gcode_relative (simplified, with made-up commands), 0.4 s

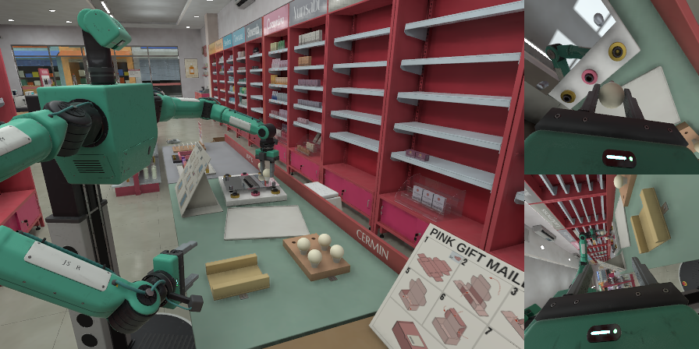R 412 -350 183, 22 96 -16, 0 -16 -99, 74. L 542 460 151, 0 -1 -100, 83 -56 1, 43. Base. Camera 646 -1005 618, -8 95 -30, 100 8 -2

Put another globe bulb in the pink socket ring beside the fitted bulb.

T2 G91 G1 X-36.5 Y75.3 Z-2.5 A-0.1 B0.0 C15.9 S38.4
